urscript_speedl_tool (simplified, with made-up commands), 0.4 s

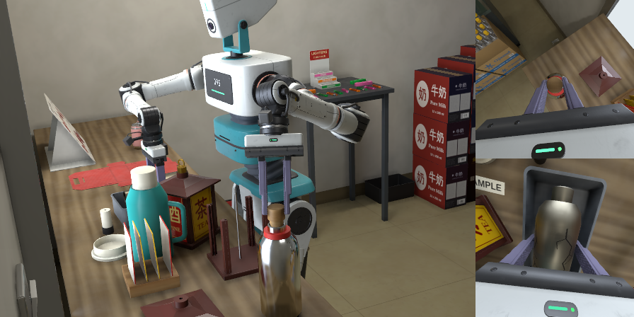R -319 706 1889, 0 100 0, -42 -1 91, 94. L 47 521 1228, -4 91 -41, -99 0 10, 37. Base. Camera 783, -2 31 95, 100 7 0

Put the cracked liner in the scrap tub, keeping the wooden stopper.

right: speedl(in_tool([0.002, -0.001, 0.066, 0.00, 0.00, 0.00]), a=5)
right: rq_move(87)
left: speedl(in_tool([-0.028, -0.001, 0.064, 0.00, 0.00, 0.00]), a=5)
left: rq_move(255)
set_base([0.000, 0.000, 0.000])
